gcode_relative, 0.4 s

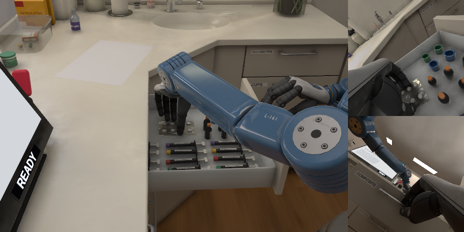R 500 211 71, 48 66 -58, 34 46 82, 0, tips 22 57 177, 31 78 179, 5 76 177, -18 76 173, -39 76 155. L 739 372 21, 0 0 -100, -72 70 0, 56, tips 20 -24 177, 29 -99 178, 5 -104 178, -18 -95 173, -39 -98 155. Camera 155 1068 636, 55 -63 -55, -75 -66 1

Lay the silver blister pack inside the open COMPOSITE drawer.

T1 G91 G1 X-0.4 Y-0.2 Z1.4 A0.0 B0.0 C0.0 S1.1
T1 M100 (thumb) -2.8 -29.4 11.3
T1 M100 (index) 1.6 17.6 6.4
T1 M100 (middle) -0.5 6.3 2.9
T1 M100 (ring) -0.6 4.0 0.8
T2 G91 G1 X0.1 Y0.2 Z1.5 A0.0 B0.0 C0.0 S67.5
T2 M100 (thumb) -0.8 17.9 1.7
T2 M100 (index) 0.0 -21.1 1.7
T2 M100 (middle) -0.2 -12.2 1.2
T2 M100 (ring) 0.5 -16.5 0.1
T2 M100 (little) -0.5 -17.0 0.0
